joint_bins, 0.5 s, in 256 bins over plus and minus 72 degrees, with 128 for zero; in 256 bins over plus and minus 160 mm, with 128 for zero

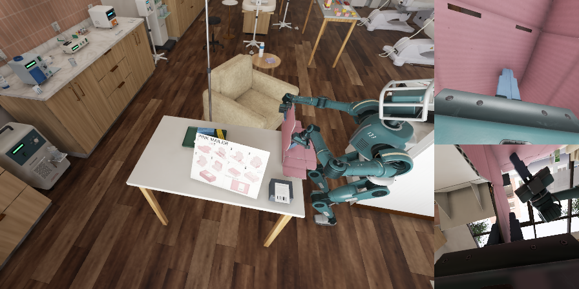R joints 60 40 -46 74 -42 72 -71, 549 -127 991, 0 99 -13, -100 0 1, 13. L joints 93 19 -95 101 -113 82 -6, 500 16 866, 42 -1 -91, 91 -1 42, 0. Torso joints 288. Base. Camera 826 972 1929, 13 -63 -76, -98 -20 0

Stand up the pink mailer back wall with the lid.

124 134 130 141 124 122 122 28 128 128 128 128 128 128 128 0 128 128 128 128
